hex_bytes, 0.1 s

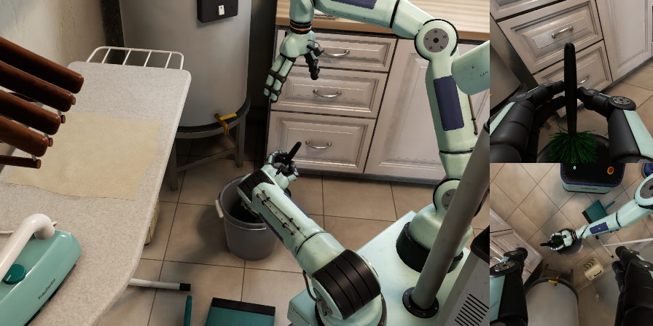R 181 870 1349, 0 100 0, -76 0 -65, 152, tips 0 -92 177, 15 90 178, -15 90 178. L 216 1343 1538, 43 14 89, 83 32 -45, 16, tips 0 19 176, 15 -19 178, -15 -19 178. Camera 1752, 3 66 75, 100 -4 0

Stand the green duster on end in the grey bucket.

8037FD80C8008008000008008008008008008008008008007F1806803800800800FEA800800800800800800800800800
